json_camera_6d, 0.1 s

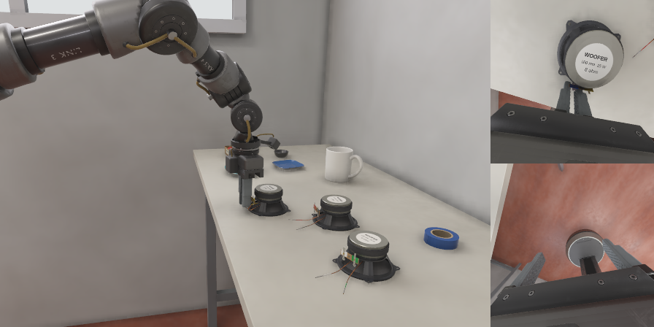R -213 81 193, -1 96 27, -54 22 -81, 110. L -1 90 895, -1 96 27, 37 26 -89, 9. Camera 1192, 1 -96 -27
{"right": {"position": [-0.213, 0.081, 0.193], "rotation": [0.841, 0.153, -0.519, -0.541, 0.222, -0.811], "gripper": 0.110}, "left": {"position": [-0.001, 0.090, 0.895], "rotation": [0.930, -0.088, 0.356, 0.367, 0.255, -0.895], "gripper": 0.009}}

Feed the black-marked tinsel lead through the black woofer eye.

{"right": {"position": [-0.213, 0.081, 0.193], "rotation": [0.841, 0.153, -0.519, -0.541, 0.222, -0.811], "gripper": 0.110}, "left": {"position": [-0.001, 0.088, 0.895], "rotation": [0.930, -0.113, 0.349, 0.367, 0.253, -0.895], "gripper": 0.009}}
